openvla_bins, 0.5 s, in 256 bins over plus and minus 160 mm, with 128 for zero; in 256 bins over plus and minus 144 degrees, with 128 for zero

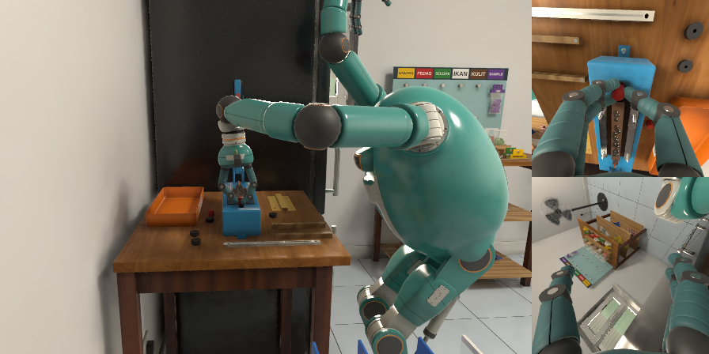R 365 -551 1389, 51 60 61, -72 69 -7, 126, tips 0 -75 146, 12 74 147, -12 74 147. L -69 57 1077, 8 97 22, -99 10 -7, 5, tips 0 12 145, 12 -9 145, -12 -11 146. Base. Camera 381, 1 -98 -21

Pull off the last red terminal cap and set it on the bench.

128 128 128 128 128 128 255 128 128 128 128 128 128 128 128 128 128 114 125 128 128 128 0 128 133 132 128 124 130 128 124 131 128 128 128
